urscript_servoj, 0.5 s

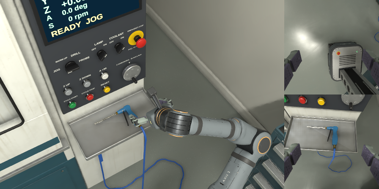R joints 48 122 118 93 -97 -126, 345 -484 1138, 54 -53 -66, -68 -73 3, 106. L joints 32 94 117 114 -99 -147, 395 344 952, 23 -21 -95, 0 -98 22, 106. Torso joints 459. Camera 198 118 2060, 15 -58 -80, -97 -25 0
servoj([0.8409, 2.1308, 2.0565, 1.6311, -1.6847, -2.2037]) # right
rq_move(0) # right
servoj([0.5648, 1.6467, 2.0451, 1.9826, -1.7222, -2.5606]) # left
rq_move(0) # left
set_torso([0.459])

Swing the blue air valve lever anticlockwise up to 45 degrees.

servoj([0.8134, 2.1937, 2.0299, 1.6758, -1.6376, -2.2189]) # right
servoj([0.5028, 1.7912, 2.0317, 2.0785, -1.6160, -2.6179]) # left
set_torso([0.412])
